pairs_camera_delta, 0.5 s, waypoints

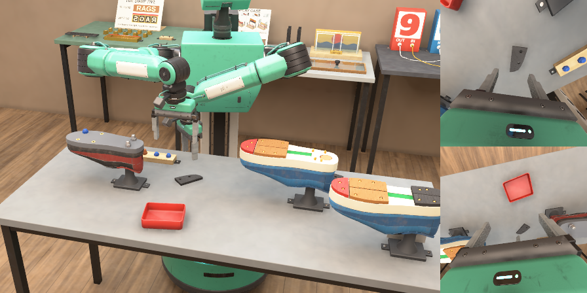R -135 -28 1429, -2 89 45, -98 -12 18, 110. L -108 20 1690, 0 89 45, -49 -40 78, 66. Base. Camera 907, 2 -89 -45

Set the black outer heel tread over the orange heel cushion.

R: position x=+0 y=+0 z=+0 rotation rx=+0.0 ry=+0.0 rz=+0.1 grip=+1 | L: position x=-17 y=+91 z=+51 rotation rx=+0.0 ry=-3.5 rz=-1.3 | base forward=+0 left=+0 turn_left=+0.0
